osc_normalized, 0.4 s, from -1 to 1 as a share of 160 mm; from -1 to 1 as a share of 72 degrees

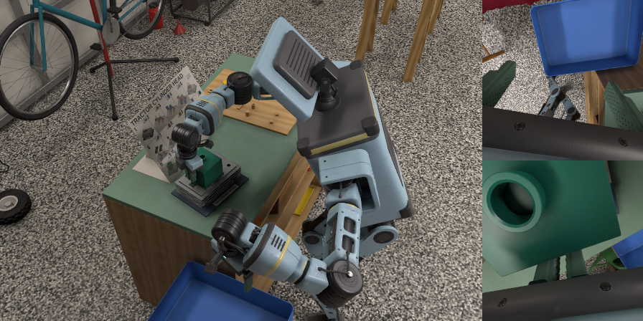R 564 26 122, 0 0 -100, -67 74 0, 9. L 374 512 257, 0 0 -100, 70 -72 0, 110. Base. Camera 277 1221 1399, 6 -71 -70, -100 -5 -4

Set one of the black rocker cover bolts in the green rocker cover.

[0.002, 0.002, -0.080, 0.000, 0.000, 0.000, 1.00, 0.000, 0.000, 0.000, 0.000, 0.000, 0.000, -1.00, 0.000, 0.000, 0.000]
